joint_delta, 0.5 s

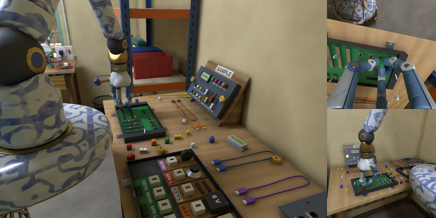R joints -60 39 -6 114 8 27 -23, 303 345 53, 0 1 -100, 33 94 1, 10, tips 0 -13 146, 11 6 145, -11 7 146. Torso joints 574. Base. Camera 200 -479 426, 30 85 -43, 95 -32 1

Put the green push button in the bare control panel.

R506523506500502477497490t500508496i489494494m511493494 B500500500
